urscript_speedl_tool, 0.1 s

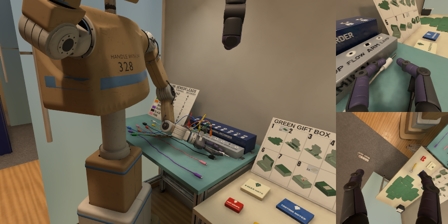R 78 -19 266, 0 100 0, 27 0 96, 126, tips 0 -74 146, 0 74 147. L 288 491 918, 92 35 -19, -21 1 -98, 24, tips 0 18 146, 0 -22 147. Base. Camera 1352, 1 29 96, 100 -3 0

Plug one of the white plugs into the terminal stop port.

speedl(in_tool([0.001, 0.004, -0.001, 0.00, 0.00, 0.00]), a=5) # right
rq_move(0) # right
set_thumb([0.000, 0.000, 0.000]) # right
set_index([0.000, 0.000, 0.000]) # right
speedl(in_tool([-0.008, 0.000, -0.021, -0.47, 0.01, 0.20]), a=5) # left
rq_move(208) # left
set_thumb([0.000, 0.000, 0.000]) # left
set_index([0.000, 0.019, -0.005]) # left
set_base([0.000, 0.000, 0.00])
